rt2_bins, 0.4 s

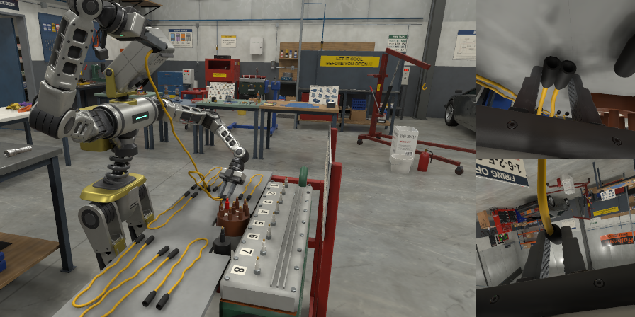R 368 -308 638, 36 85 -39, -92 39 0, 16. L 399 172 21, -20 -62 -76, 95 -31 1, 33. Base. Camera 829 -1159 610, -26 92 -28, 96 27 2

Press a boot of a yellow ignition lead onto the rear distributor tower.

0 129 124 144 130 127 125 254 128 128 128 128 128 128 185 128 128 128
